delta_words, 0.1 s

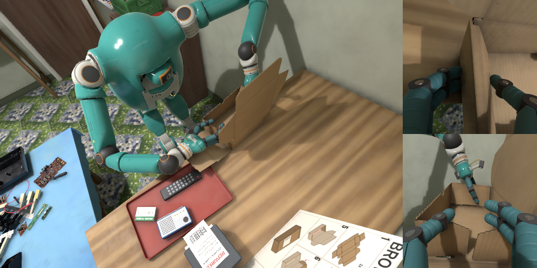R -39 612 466, 73 6 68, 68 -15 -71, 44, tips 0 -31 146, 12 29 147, -12 30 147. L 149 675 597, 18 84 -51, -78 -19 -59, 40, tips 0 38 146, 12 -19 147, -12 -20 146. Base. Camera 1523, -13 81 57, 99 16 0

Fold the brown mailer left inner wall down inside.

R left 1 down 3 tipaway 0 open 1t500499500i500500500m500498500 L right 2 down 1 away 1 tipaway 3 ccw 3 tipright 3 close 3t500499500i500499499m500505500 B500500500
